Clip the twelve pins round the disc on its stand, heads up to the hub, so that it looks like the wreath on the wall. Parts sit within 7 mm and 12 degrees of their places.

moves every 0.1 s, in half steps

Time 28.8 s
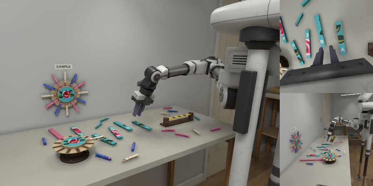C512 R499579495468593519580515558020e600516518

R578500609491580508500
R579500611488578510500
R578500609483576514500
R578500609478576514500
R574500607472574516500
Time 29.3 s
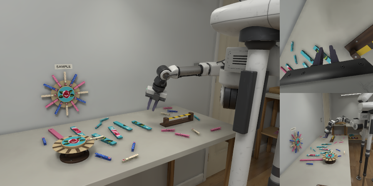C512 R519579523475593526596528492020e623519513

R573500605469572515500
R574500602466570517500
R574500602464568518500
R573500601463568520500
R570500600462566518500
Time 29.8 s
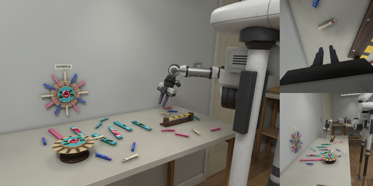C512 R537579548473595513567528432020e637528508

R570504600463566517500
R572510599465566516500
R567520592468564514500
R559532583470560510500
R542544561476552506500
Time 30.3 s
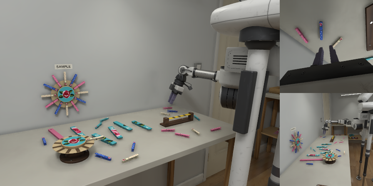C512 R554582572464593502516508402020e639534507

R527550537483542504500
R513536516492524503500
R503514505498510501500
hold
hold
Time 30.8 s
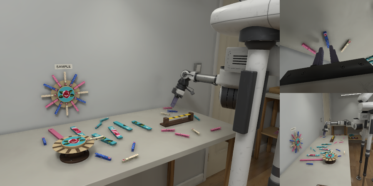C512 R558589577463593501496500400020e639538508

R500500500
R496508498500500500496
R491524489500502500500
R488536489e500522500
R493542493e498524501
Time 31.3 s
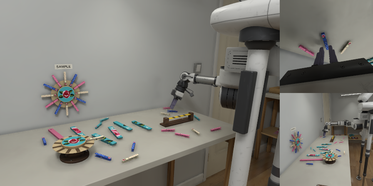C512 R556593575463593502495500400016e639540508

R499534498e498522501
R500522500
R500512500
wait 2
R500502500500500500484
hold
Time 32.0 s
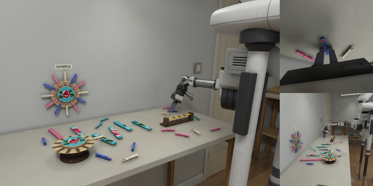C512 R556598575463593502495500400016e639543507

hold
hold
hold
hold
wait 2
R500472500503494498500
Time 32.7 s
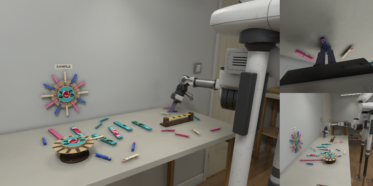C512 R556598575463593502495500400009e639543507

R496442498508484497500
R484422487518466495500
R471428471528448491500
R453442454535436487500
R441458443537432483500
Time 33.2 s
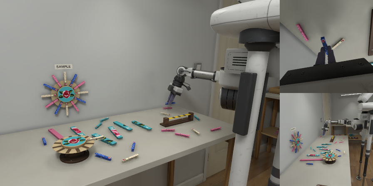C512 R549582568468594508534519408009e639533508

R433476434537430480500
R432486432536430479500
R432494432535430480500
R431498430534428478500
R430500429532428479500
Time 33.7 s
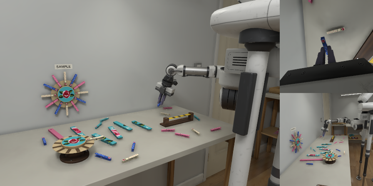C512 R532579552477595521583531454009e632525510

R428500430531428478500
R428500430527426480500
R427500428527426480500
R426500426524424482500
R426500426521424481500
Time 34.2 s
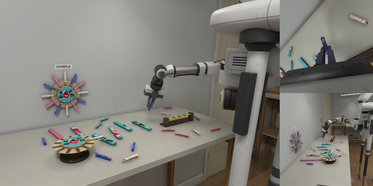C512 R516579536477593528597519514009e619518514

R426500426520422482500
R431500430516428485500
R454500456511452491500
R481500481
R499500498
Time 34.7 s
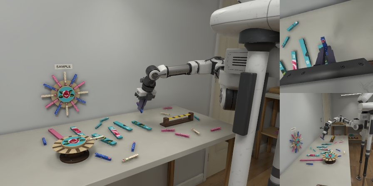C512 R502579522474593528580505559009e607516517

R502500499498500501500
hold
R501500502
hold
R484500487505484497500
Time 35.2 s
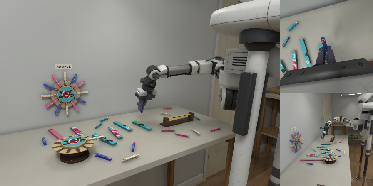C512 R503579523474593527580505560009e607516517

R456500457511456491500
R433500434515432486500
R425500425515422483500
R425500425517420482500
R426500426519422481500
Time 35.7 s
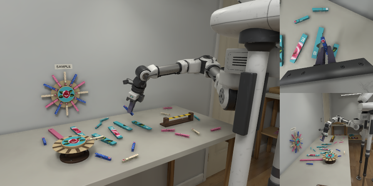C512 R488579508471593523538489592009e591514518

R426500426520424480500
R427498428521424477500
R427498428521424474500
R430500429522426471500
R430500429521428470500
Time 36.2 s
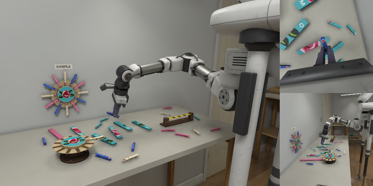C512 R468579488478595523465471589009e565511513

R431500430523430469500
R429500432523430466500
R432500432522430464500
R432500432519430464500
R432502432518430462500
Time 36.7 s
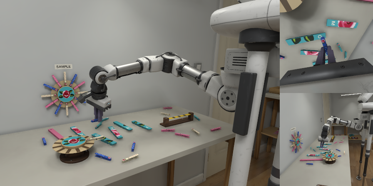C512 R452579473491595529417476551009e537511497

R433506434517432463500
R438512438514434467500
R451522451509446473500
R468536469505462482500
R483538485502478489500
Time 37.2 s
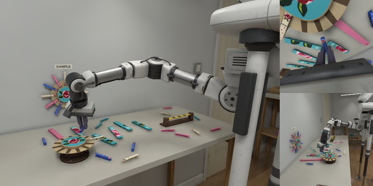C512 R438585459500593537400499502009e518516479

hold
R499506498500498500500
hold
R501500502
hold
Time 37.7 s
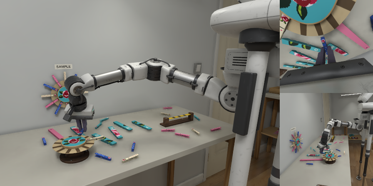C512 R438587459500593537400500499009e517518478

hold
R501500497
R501500494500502500500
R502500492
R502500492500502500500
R501500490
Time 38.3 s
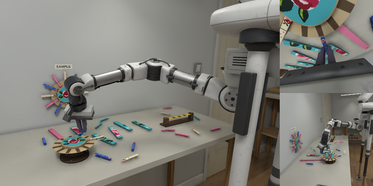C512 R438586458500593537400500500009e517518478

R500500488
R500500488
R500500488
R500500488
R500500488
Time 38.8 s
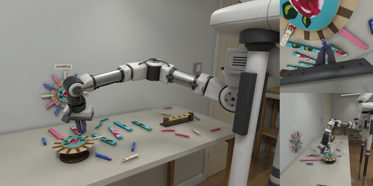C512 R438586455500593537400500501009e516518476

R500500486
R500500481
R500500478
R500500474
R499500498497498499500
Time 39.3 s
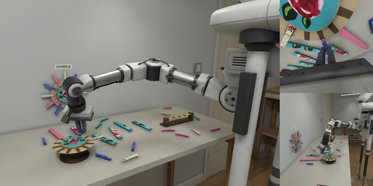C512 R438586455501592539400500502009e515518475

hold
hold
R500500504
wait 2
R499500503500500500500
R499500498
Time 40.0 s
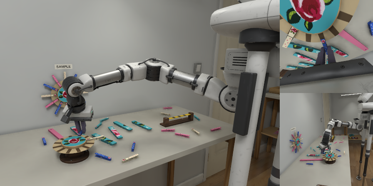C512 R438586454500593537400500500009e516518476

R500500493
R501500490
R501500487
R499500484
R500500481
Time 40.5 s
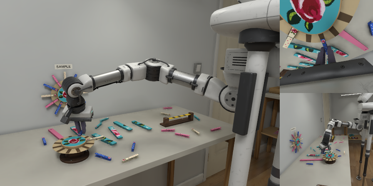C512 R438586453500592538400500501009e515518475

R500500478
R501500480
hold
hold
hold
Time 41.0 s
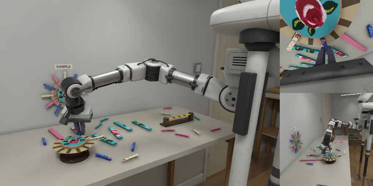C512 R438586451500593538400500501009e514518474

hold
hold
R501500490
R500500486
R501500483
R501500483
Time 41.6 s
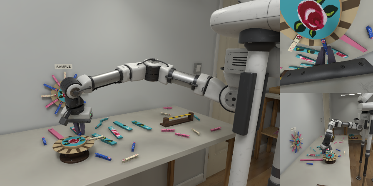C512 R438586450500592538400500501009e514518473

R500498486
hold
hold
hold
R500500500500500500500
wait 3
R500500500500500500511
hold
hold
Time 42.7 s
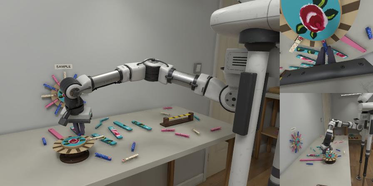C512 R438586449500592538400500501009e514518473

hold
hold
hold
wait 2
R506478491496492501500
R515458483494482499500
